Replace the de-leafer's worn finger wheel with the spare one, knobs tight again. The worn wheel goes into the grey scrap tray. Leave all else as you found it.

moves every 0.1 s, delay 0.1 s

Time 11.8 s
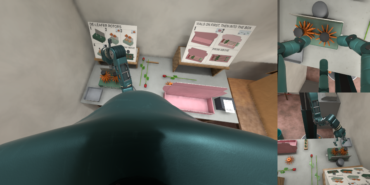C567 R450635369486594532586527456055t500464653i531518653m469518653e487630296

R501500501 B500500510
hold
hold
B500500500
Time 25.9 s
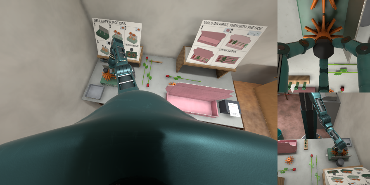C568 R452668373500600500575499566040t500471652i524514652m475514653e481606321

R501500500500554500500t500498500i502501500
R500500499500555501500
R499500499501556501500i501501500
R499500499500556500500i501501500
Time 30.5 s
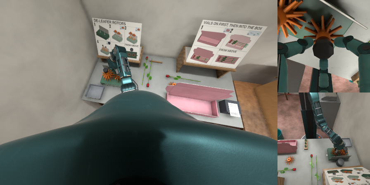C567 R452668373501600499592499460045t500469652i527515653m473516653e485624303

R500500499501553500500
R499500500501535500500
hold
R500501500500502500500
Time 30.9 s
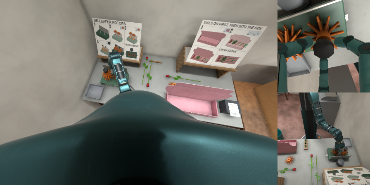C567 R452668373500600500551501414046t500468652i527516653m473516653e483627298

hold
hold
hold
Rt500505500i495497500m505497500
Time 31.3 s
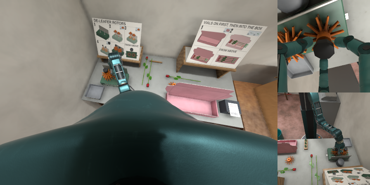C568 R452668373500600500551500414046t500468652i527516653m473516653e483627298

hold
R500499500t500505500m505497500
R500499500500499500500t500505500i499500500m501500500
R500500500500496500500t500503499i494497498m505497498
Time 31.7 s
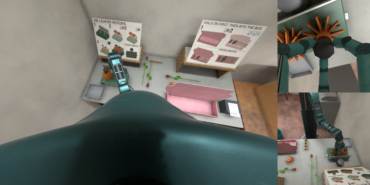C568 R452668373500600500552500414038t500473653i524514653m476514653e483627298

R500500500500491500500t500509496i487492494m513492494
R500500500500476499500t500514494i480488490m520489490
R500500500500459499500t500515494i480489490m520489490
R500499500499449500500t500514494
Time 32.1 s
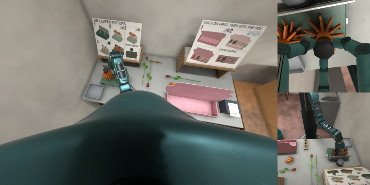C567 R452668373501600500578500437035t500474652i523513652m477513652e484626301

R500499500499445501500
R501499500500444501500
R501499500500444500500
R500499500500444500500
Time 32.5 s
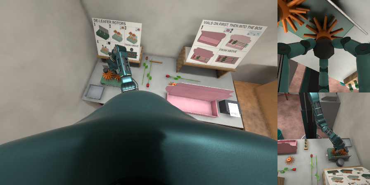C568 R452668373500600500599500514035t500474652i523513652m477513652e485617311

R500499500500445500500
R500499501499450500500
R500499501499455500500
R500499500500464500500
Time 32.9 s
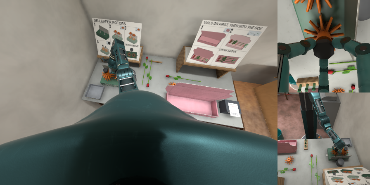C568 R452668373500600500557500582035t500474652i523513652m477513652e480601324

R500499500500481500500
hold
hold
hold
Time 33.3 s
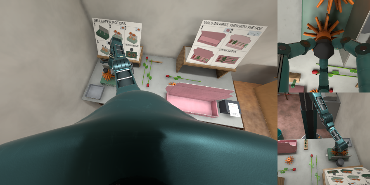C568 R452668373500600500549500587035t500474652i523513652m477513652e478595326

hold
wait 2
R500498500
hold
hold
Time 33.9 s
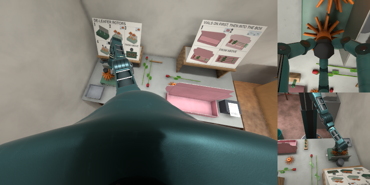C568 R452668372500600500549500587035t500474652i522513652m477513652e478595326

Rt500508497i488494495m512493495
Rt500501499i498499499m502499499
R500499500500503500500t500499500i501500500m499500500
R500499500500509500500t500499500i501501500m499501500
R500499500501524500500t500498500i501501500m499501500
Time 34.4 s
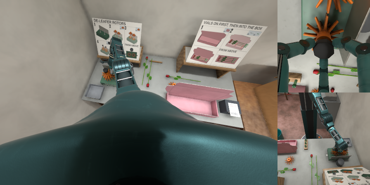C568 R452668373500600500554500584039t500472652i524514652m475514653e479597325

R501500500501539500500t500498500i502501500m498501500
R501501499500549500500t500498500i503501500
R501501499500554500500m498501500
R500501499500556501500
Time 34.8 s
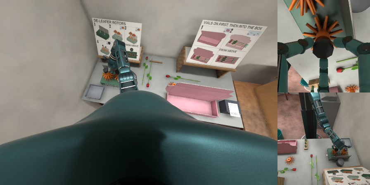C568 R452667373501600500598499522044t500470652i526515652m473515653e484614315

R500501499500557501500t500499500
R500500499500556500500t500499500
R499500499500556500500t500499500i501500500
R499500499500556500500
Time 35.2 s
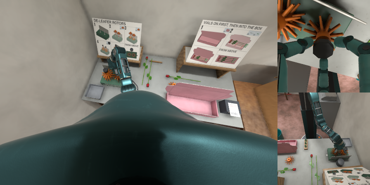C567 R452667373500600499587500451045t500469652i527515652m473516653e485624303

R499500499501553500500
R499500500501535500500
hold
R500500500500502499500
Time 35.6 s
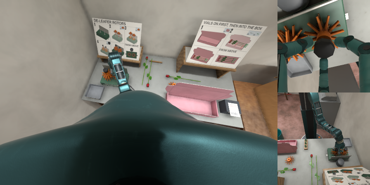C567 R451667373499600500551500414046t500469652i527516652m473516653e483627298

hold
R500500500500500500500
Rt500502500i498499500m503499500
Rt500504500i496498500m505497500
Rt500504500i496498500
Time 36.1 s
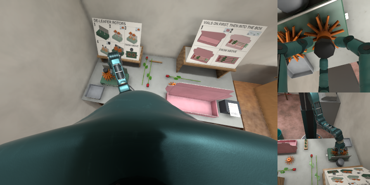C567 R451667373500600500551500414044t500470652i527515652m474515653e483627298

R501500500500499500500t500504500i496498500m505497500
Rt500504500i499500500m501499500
R500500500500497500500t500501500i497498499m504498499
R500500500500492500500t500507497i490494496m511493495
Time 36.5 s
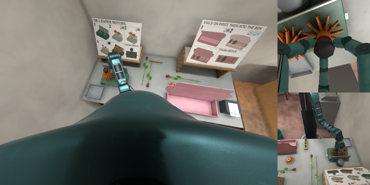C567 R451667373500600500553500415038t500473653i525514653m476514653e483627298

R501500500500477500500t500512495i483490492m518489491
R501500500500460500500t500515493i480488490m521488489
R501500500500450500500t500514494m520489490
R501500501500445500500
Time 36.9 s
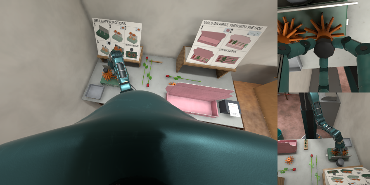C567 R452668373500600500582500443035t500475652i523513652m478513652e485625302

R501500501499444500500
R501500501499443500500
R500500501500443500500
R500500501500444500500
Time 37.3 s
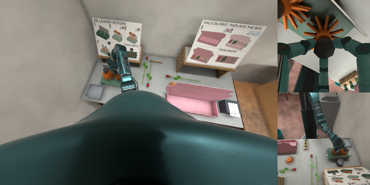C567 R452668373501600501595499532035t500475652i523513652m478513652e484614314

R500500501499448500500
R500500502499453500500
R499500502499462500500
R499499501500479500500
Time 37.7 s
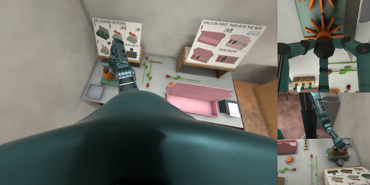C567 R452668373500600500558500581035t500475652i523513652m478513652e479597326

hold
hold
Rt500512495i484491493m517491492
R499500501500501500500t500505498i493496497m507496497
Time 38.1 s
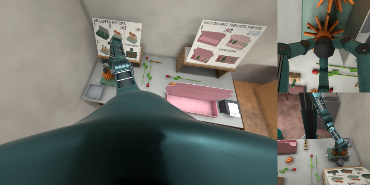C567 R452667373500600500549500587035t500475652i523513652m478513652e478596326

R499500501500503500500t500499500i501500500m499500500
R499500501500509500500t500499500
R500500501500525499500t500498500i501501500m499501500
R500501501500542499500t500498500i502501500m499501500
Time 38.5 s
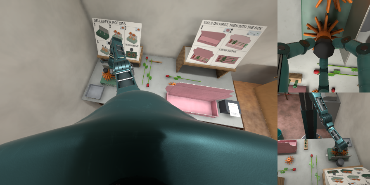C567 R451667373500600500558500581039t500472652i524514652m476514653e480601324

R500501500500551500500t500498500i503502500m498501500
R501500499501555501500t500498500i502501500
R500500498501556501500t500499500m499500499
R500500498500556500500m498501499
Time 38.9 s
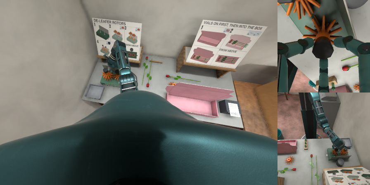C568 R452667373500600500598500519044t500470652i526515652m474515653e485618311

R499500499500556500500i501500500
R499501500500556500500t500499500m499501500
R500501499500556500500
R500500499501552500500
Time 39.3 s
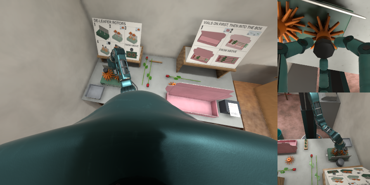C567 R452667373500600499580499440046t500469652i527516652m472516652e484626301

R500500500501532500500
R499500500501512500500
hold
hold
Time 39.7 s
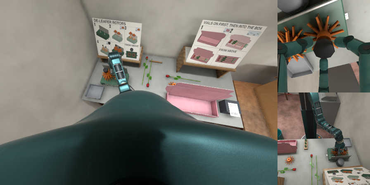C567 R451667373500600501551501414046t500469652i527516652m472516652e483627298

R501500500
hold
R501500499
R501501499
hold
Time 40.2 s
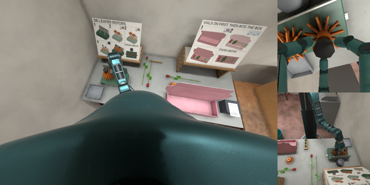C567 R452667373500600501551501414046t500469652i527516652m472516652e483628298

R500500500499500500500
hold
hold
Rt500504500i496498500m504498500
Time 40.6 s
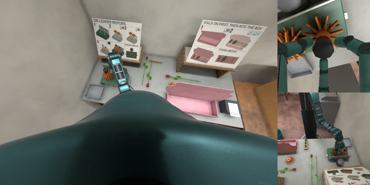C568 R452668373500600500551500414046t500469652i527516652m472516652e483627298

hold
R500500500500499500500t500504500i496498500m504498500
Rt500499500i496498500m504498500
R500500500500497500500t500499500i500500501m504498500
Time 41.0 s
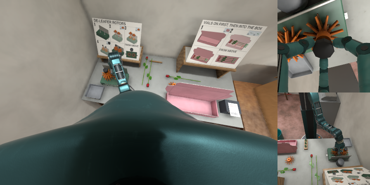C568 R452668373500600500552500414039t500472652i524514652m476514652e483627298

R500500500500491500500t500503499i497498499m503498499
R501500500500475500500t500510497i489494495m510494495
R501500500500459500500t500514495i483490491m516491492
R501500501500449500500t500512496i485492493m513492494
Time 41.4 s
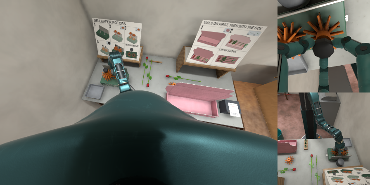C567 R452668373500600500572500430036t500472652i523513652m478513652e485626301

R500500501500445500500t500513495i484491493m514492493
R500500500500444500500t500514495i483490492m516491492
R500499500499444500500t500515494i482490491m517490491
R500500501499444500500m517490492
